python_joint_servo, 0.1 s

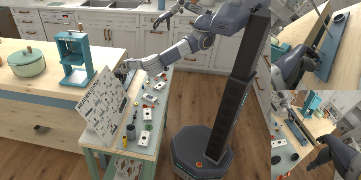R joints 41 74 -64 81 86 -68 -22, 584 -116 1118, 10 14 -98, 57 80 17, 96, tips 15 -12 123, 21 106 124, 4 106 125, -13 107 122, -28 104 102. L joints 64 72 -112 71 77 -24 3, 570 353 863, 5 -3 -100, -98 19 -5, 6, tips 15 -36 124, 23 -57 125, 6 -57 124, -10 -43 56, -22 -42 51. Torso joints 658. Base. Camera -356 1167 1705, 56 -57 -61, -73 -69 -2
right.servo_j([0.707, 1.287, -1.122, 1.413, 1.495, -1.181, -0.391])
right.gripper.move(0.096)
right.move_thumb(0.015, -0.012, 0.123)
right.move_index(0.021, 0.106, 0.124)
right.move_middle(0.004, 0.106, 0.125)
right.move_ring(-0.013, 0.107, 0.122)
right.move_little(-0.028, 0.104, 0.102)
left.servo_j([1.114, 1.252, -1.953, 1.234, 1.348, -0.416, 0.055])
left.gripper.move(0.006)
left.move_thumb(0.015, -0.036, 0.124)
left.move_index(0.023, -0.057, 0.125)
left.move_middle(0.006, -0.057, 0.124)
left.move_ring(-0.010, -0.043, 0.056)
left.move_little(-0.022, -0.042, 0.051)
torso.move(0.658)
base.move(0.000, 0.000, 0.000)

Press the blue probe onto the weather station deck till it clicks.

right.servo_j([0.704, 1.289, -1.122, 1.408, 1.496, -1.181, -0.392])
left.servo_j([1.109, 1.243, -1.956, 1.223, 1.352, -0.415, 0.046])
left.gripper.move(0.000)
left.move_thumb(0.018, -0.052, 0.118)
left.move_index(0.021, -0.047, 0.121)
left.move_middle(0.006, -0.052, 0.123)
left.move_little(-0.021, -0.041, 0.051)
